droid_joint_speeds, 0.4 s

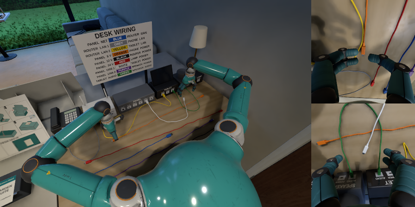R joints 102 89 -59 95 99 -97 -52, 526 -374 81, -1 0 -100, 10 100 0, 98, tips 0 -59 146, 12 56 147, -12 56 147. L joints 106 75 -61 118 97 -94 70, 465 196 51, 0 -1 -100, -100 -3 0, 20, tips 0 19 129, 12 -18 130, -12 -18 131. Torso joints 335. Base. Camera -26 190 754, 61 -33 -72, -50 -87 -1

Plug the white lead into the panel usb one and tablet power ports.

[-0.02, -0.01, 0.00, 0.01, -0.01, 0.02, 0.20, 0.43, 0.000, 0.021, 0.000, 0.000, -0.033, -0.023, 0.000, -0.034, -0.020, 0.00, 0.00, 0.00, 0.00, 0.00, 0.00, 0.00, 0.84, 0.000, 0.000, 0.000, 0.000, 0.000, 0.000, 0.000, 0.000, 0.000, 0.000, 0.000, 0.000, 0.000]
